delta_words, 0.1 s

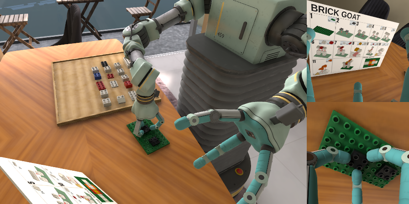R -7 592 529, 2 100 -2, 55 -2 -83, 31, tips 0 -22 132, 22 11 133, -21 11 133. L 100 296 194, -83 39 -41, -54 -76 36, 142, tips 0 82 147, 71 -41 147, -71 -41 147. Base. Camera 1345, 3 65 76, 100 -4 0

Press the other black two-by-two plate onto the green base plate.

R right 1 down 1 away 1 close 15t500502498i489498495m511498495 L right 0 B500500500
